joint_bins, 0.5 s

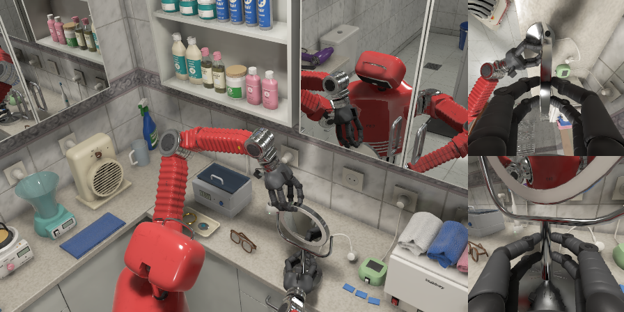R joints 109 8 -118 105 139 35 50, 507 244 94, 35 94 -4, 94 -35 0, 11, tips 18 -13 145, 18 14 146, -18 15 145, -18 -14 146. L joints -3 130 44 104 -48 77 83, 477 266 324, 38 -22 -90, 70 71 12, 11, tips 18 13 146, 18 -14 146, -18 -14 146, -18 13 146. Torso joints 305. Camera 253 -789 1281, 4 82 -58, 99 -11 -8

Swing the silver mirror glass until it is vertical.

128 128 128 128 128 128 128 0 128 128 128 128 128 128 128 128 128 128 128 128 118 126 128 110 145 136 118 0 128 128 128 128 128 128 128 128 128 128 128 128 128
